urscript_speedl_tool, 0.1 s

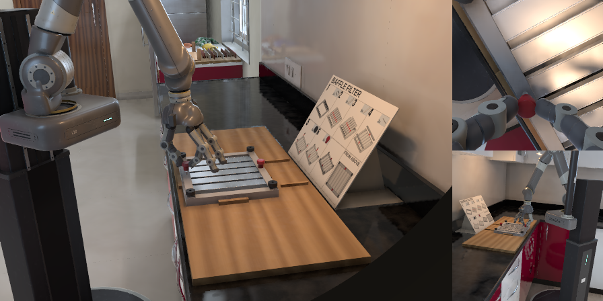R -129 497 1231, 3 100 -2, 94 -4 -34, 16, tips 0 -22 175, 30 100 174, 0 17 177, -30 99 175. Base. Camera 586, -1 36 93, 100 3 0

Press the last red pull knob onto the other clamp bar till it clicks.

speedl(in_tool([0.001, 0.001, 0.027, 0.00, 0.00, 0.00]), a=5)
rq_move(253)
set_thumb([0.000, 0.000, 0.000])
set_index([0.000, -0.022, 0.008])
set_middle([0.000, -0.013, -0.001])
set_ring([0.000, 0.000, 0.000])
set_base([0.000, 0.000, 0.00])
